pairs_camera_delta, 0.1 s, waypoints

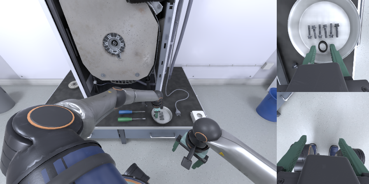R 188 270 485, 0 72 69, 71 49 -51, 80. L 131 164 863, 9 62 78, 1 78 -62, 36. Head 45 44. Camera 753, 0 -72 -69

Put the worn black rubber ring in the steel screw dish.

L: position x=+0 y=-9 z=-8 rotation rx=+0.8 ry=-0.2 rz=+0.0 grip=+4 | head pan=-0.2 tilt=+0.0
